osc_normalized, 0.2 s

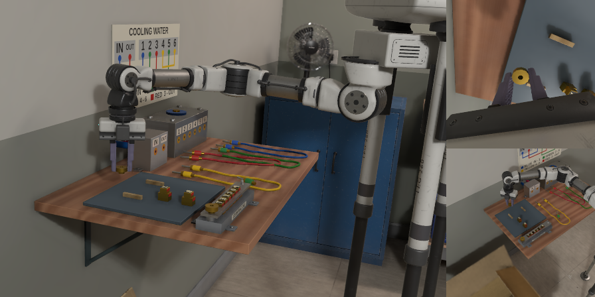R 854 -25 71, 1 1 -100, -100 -4 -1, 28. Base. Camera 847 1292 470, -18 -95 -25, -98 17 6

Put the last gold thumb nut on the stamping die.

[-0.073, 0.011, 0.056, -0.007, 0.001, 0.156, 0.56, 0.000, 0.000, 0.000]
